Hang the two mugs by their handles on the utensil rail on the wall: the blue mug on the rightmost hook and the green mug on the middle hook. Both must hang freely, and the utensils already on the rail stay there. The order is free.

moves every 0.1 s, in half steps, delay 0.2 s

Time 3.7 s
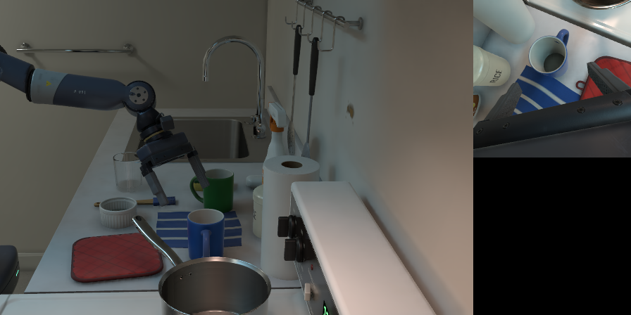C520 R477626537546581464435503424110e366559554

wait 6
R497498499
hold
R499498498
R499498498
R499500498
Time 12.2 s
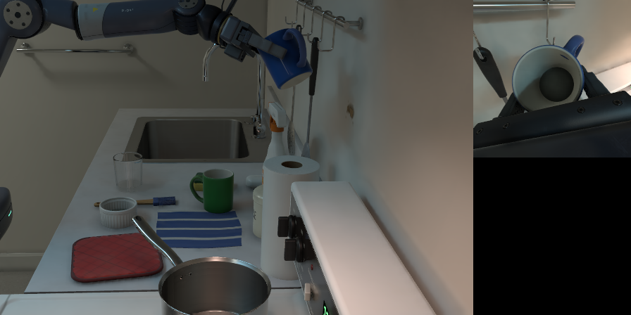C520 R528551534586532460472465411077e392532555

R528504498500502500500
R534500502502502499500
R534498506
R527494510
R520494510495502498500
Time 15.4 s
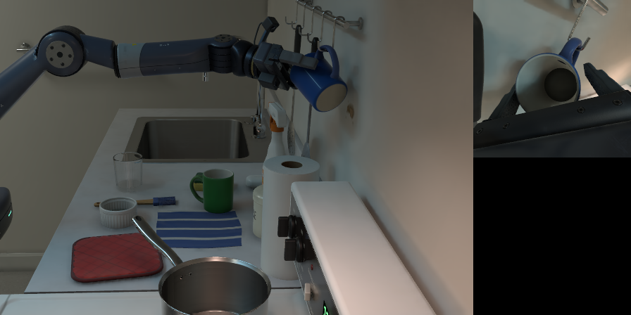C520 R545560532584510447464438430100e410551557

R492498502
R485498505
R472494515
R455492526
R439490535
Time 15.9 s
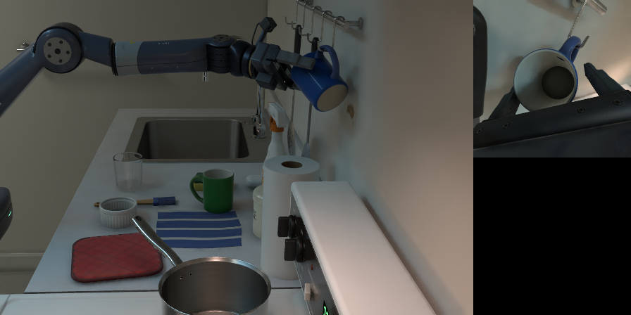C520 R544560532584510447464438430100e409550558

R430490540
R439490535
R455492526
R475496512
R488498503
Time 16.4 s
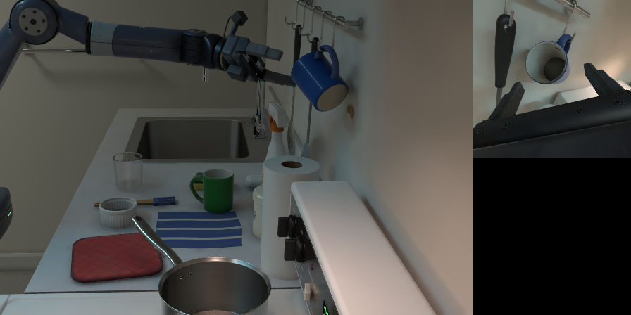C520 R529558542584510447464438430100e396536561

R496500500
hold
hold
hold
R495500503497496499510
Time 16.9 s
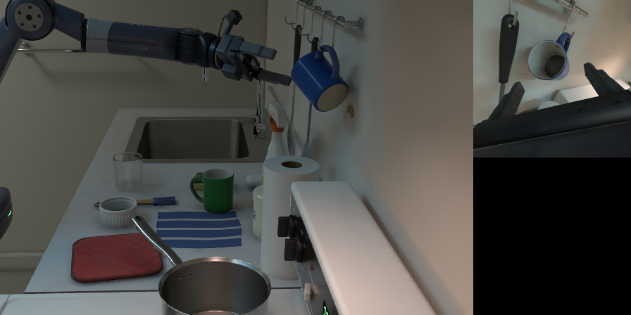C520 R526558544584511447464438430100e394533562

R492504506493490499500
R488510512488482503500
R484518518486472507500
R482526526485464511500
R479534530486458518500
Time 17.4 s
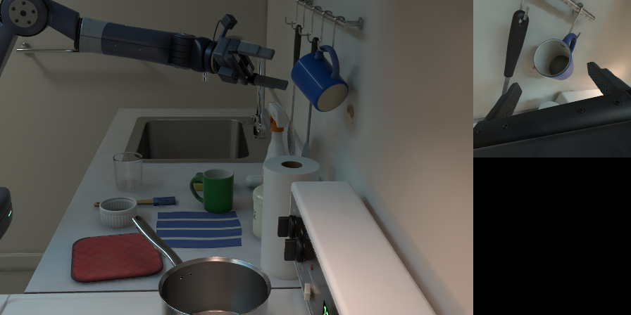C520 R524560546589509455472433431110e391531561

R478536528490458520500
R477538526492458521500
R476536529493456523500
R473536528493458523500
R472534531493458523500
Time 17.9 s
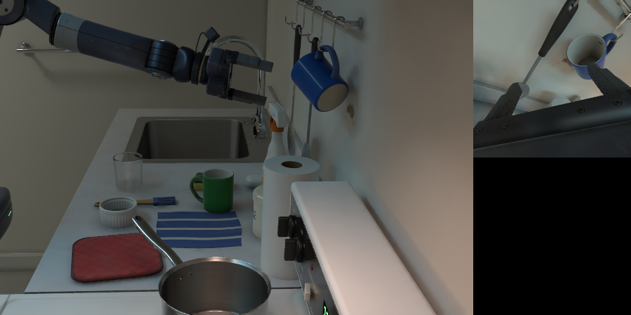C520 R519569553597520487507425434110e383525556

R471534532495456522500
R469536532495456522500
R470536534494456520500
R471540536495456522500
R470542534496458524500
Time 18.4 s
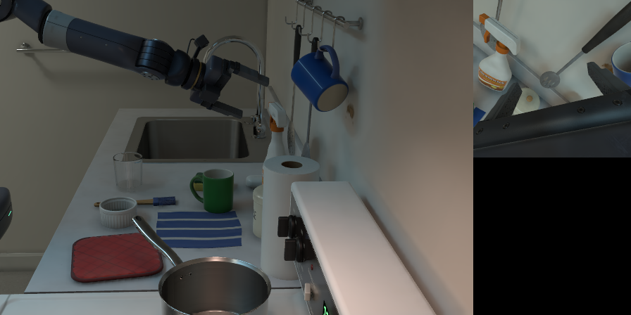C520 R511580563587543526550428452110e380524551

R471546532496460524500
R472552531495462527500
R474554530493464528500
R475556527494464529500
R478560524495466531500
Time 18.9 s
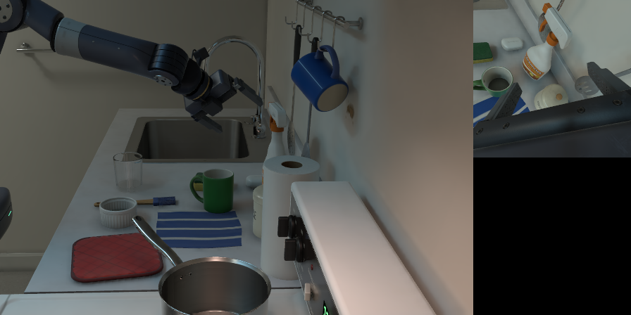C520 R503593572559562552578442480110e387528548

R482562517493470532500
R484564517489472534500
R485562516489474534500
R488562517488476535500
R489562514485478534500
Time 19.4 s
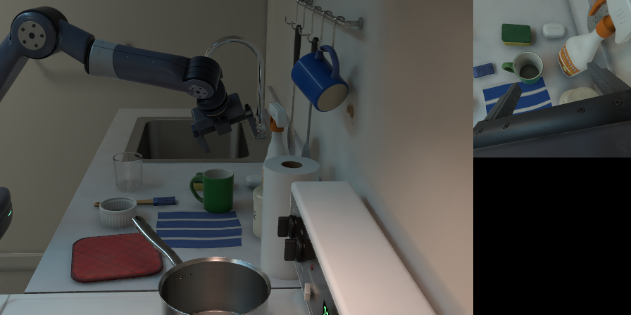C520 R499608577525577559593465506110e402541548

R491554513487482528500
R490542511489486523500
R490528507492490517500
R491518504494494512500
R495508503
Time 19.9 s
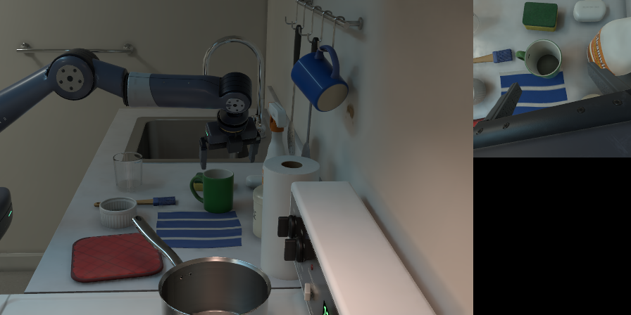C520 R496623580491586550596494526110e417562552

R498502501
hold
hold
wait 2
R500498500500498500500
hold
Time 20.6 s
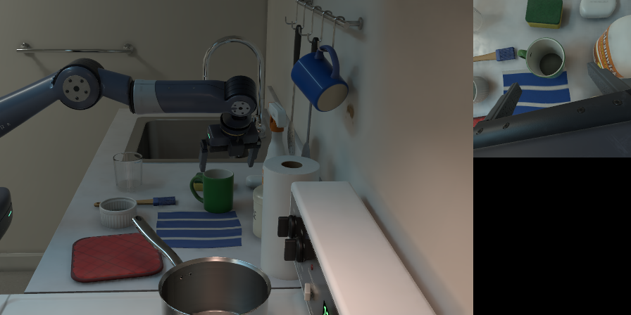C520 R496626581486587548596500529110e419568553

hold
hold
R492506502
R486518507
R481534516
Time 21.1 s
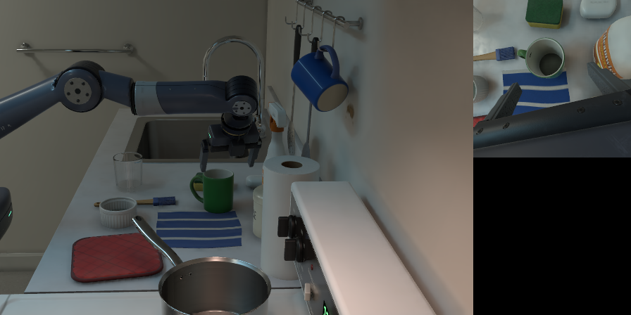C520 R496626581485587548595500530110e420569553

R478548524
R479560530
R484560532
R487552528
R489544523
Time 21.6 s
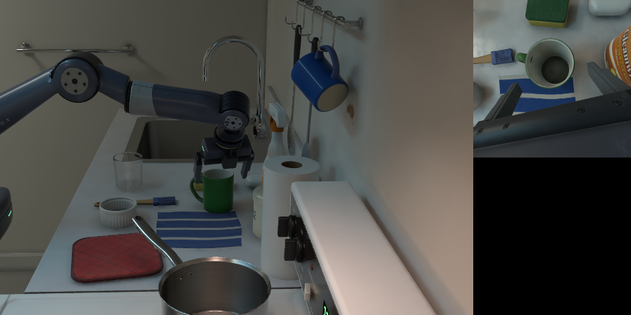C520 R491637587485587548596500530110e418565556

R492528515
R494516507
hold
hold
hold
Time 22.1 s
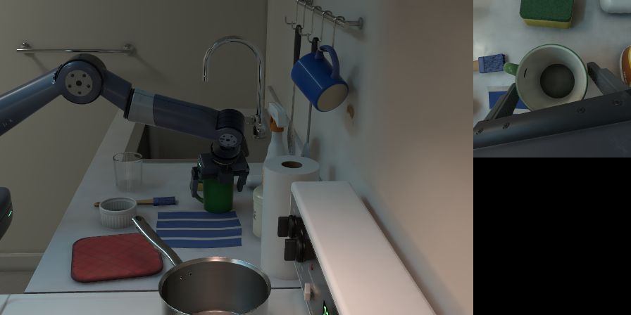C520 R489647592485587548595500530110e418566558

R500498500500500500460
R500498500500500500460
R497498499500500500460
R497498499500500500460
R497498499500500500460
